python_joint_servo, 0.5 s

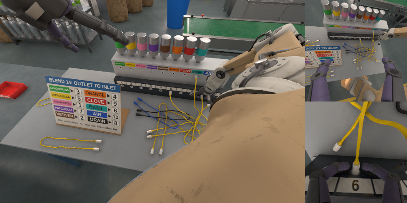R joints 42 85 -101 82 -22 -10 52, 212 -668 50, 17 -23 -96, 80 60 0, 27, tips 0 -23 130, 0 21 130. L joints 138 -10 -105 71 -35 41 -120, 365 -166 555, 11 -57 -82, -83 -51 25, 126, tips 0 75 146, 0 -74 147. Torso joints 664. Base. Head -45 52. Camera 67 -58 706, 43 -43 -79, -71 -71 0
right.servo_j([0.741, 1.481, -1.755, 1.428, -0.376, -0.178, 0.901])
right.gripper.move(0.027)
right.move_thumb(0.000, -0.023, 0.130)
right.move_index(0.000, 0.021, 0.130)
left.servo_j([2.408, -0.176, -1.832, 1.237, -0.617, 0.721, -2.091])
left.gripper.move(0.126)
left.move_thumb(0.000, 0.075, 0.146)
left.move_index(0.000, -0.074, 0.147)
torso.move(0.664)
base.move(0.000, 0.000, 0.000)
head.move(-0.785, 0.909)

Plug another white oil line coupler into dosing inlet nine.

right.servo_j([0.734, 1.559, -1.753, 1.574, -0.357, -0.264, 0.914])
right.move_thumb(0.000, -0.022, 0.130)
right.move_index(0.000, 0.022, 0.130)
left.servo_j([2.409, -0.174, -1.832, 1.240, -0.617, 0.720, -2.091])
